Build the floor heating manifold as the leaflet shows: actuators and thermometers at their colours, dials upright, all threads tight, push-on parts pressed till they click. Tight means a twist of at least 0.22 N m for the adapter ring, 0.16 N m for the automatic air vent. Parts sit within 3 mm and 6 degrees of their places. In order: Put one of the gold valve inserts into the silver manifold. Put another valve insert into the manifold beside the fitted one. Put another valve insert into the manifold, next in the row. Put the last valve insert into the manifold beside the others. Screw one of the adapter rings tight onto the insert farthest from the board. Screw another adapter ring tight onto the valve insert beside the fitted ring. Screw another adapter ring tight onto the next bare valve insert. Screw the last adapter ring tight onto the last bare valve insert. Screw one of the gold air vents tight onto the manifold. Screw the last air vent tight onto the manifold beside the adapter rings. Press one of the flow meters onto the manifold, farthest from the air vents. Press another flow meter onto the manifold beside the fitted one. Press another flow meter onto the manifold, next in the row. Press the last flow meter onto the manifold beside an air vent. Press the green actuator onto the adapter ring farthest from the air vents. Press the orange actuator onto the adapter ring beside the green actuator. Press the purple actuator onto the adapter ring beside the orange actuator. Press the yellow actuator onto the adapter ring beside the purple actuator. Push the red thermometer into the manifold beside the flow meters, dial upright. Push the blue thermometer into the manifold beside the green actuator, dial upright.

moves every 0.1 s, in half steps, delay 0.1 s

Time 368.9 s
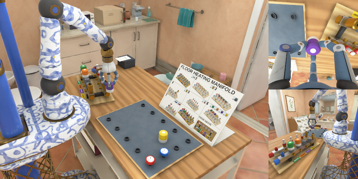C531 R462656522501600499483501599038t500473646i522513646m476514646e414544480

R425486579501474502500
R425486579501472502500
R426486581503472501500
R424488582501474502500
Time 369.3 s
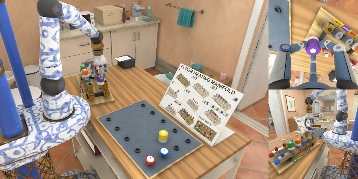C531 R447653540501600499464501593038t500473646i522513646m476514646e411544483

R424488582501474502500
R424492582501472504500
R428498580503474503500i481488490m519487490e490512548
R433510572503478501500
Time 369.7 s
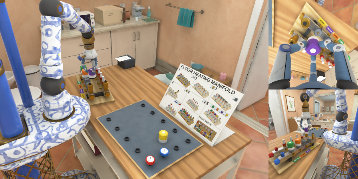C531 R431651557500600499446501584038t500473646i522513646m476514646e410545490

R443522560501482502500
R464534541501490502500
R481538524
R491524510
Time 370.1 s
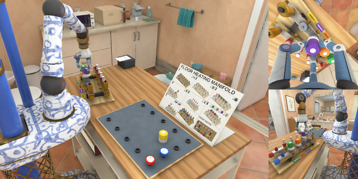C531 R421657569500600499438501578038t500473646i522512646m476514646e409549502

hold
hold
hold
R502508499
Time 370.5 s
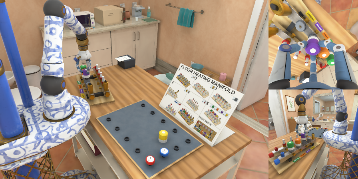C531 R420659570500600500438500578038t500473646i522512646m476514646e409550504

R501516497501500497500
R501520497
R501520497
R502518499
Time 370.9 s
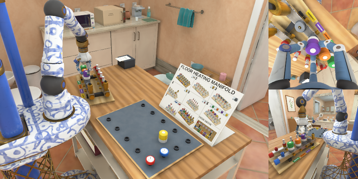C531 R421662569501600500438500578038t500473646i522512646m476514646e409550505

R500514500
R500508500
hold
hold
